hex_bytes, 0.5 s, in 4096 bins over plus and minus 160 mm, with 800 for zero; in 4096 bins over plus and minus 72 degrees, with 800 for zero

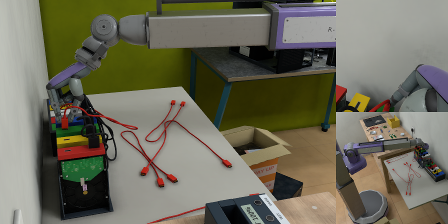R -235 411 822, 8 93 -36, -98 1 -20, 0, tips 16 39 121, 16 62 122, 7 32 70, -8 29 64, -17 31 56. Base. Camera 604, 1 43 90, 100 -2 0

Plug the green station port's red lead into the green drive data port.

7EF80B834800800800FFF800800800800800800800800800800800800800800800800800800
